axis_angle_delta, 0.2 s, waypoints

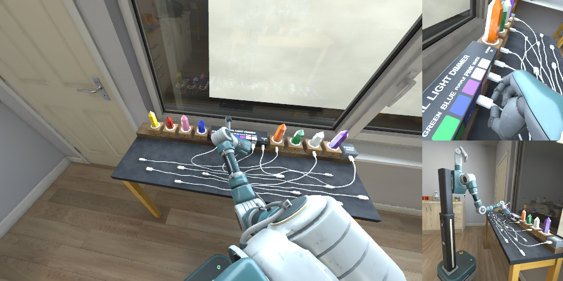R 453 -484 45, 31 -31 -90, -71 -71 0, 0, tips 12 36 105, 18 58 109, 6 45 62, -11 42 56, -22 42 51. Base. Head -35 48. Camera 114 -46 693, 55 -38 -74, -57 -82 0

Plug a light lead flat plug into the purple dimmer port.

position: 0.2 -0.2 0.0; rotation: -0.54 -0.70 0.46 0.3; gripper: 0.0; thumb: 0.6 0.3 0.0; index: 0.1 -0.4 -0.3; middle: 0.0 -0.1 0.5; ring: 0.0 0.0 0.3; little: 0.1 -0.1 0.3
base: 0.0 0.0 0.0
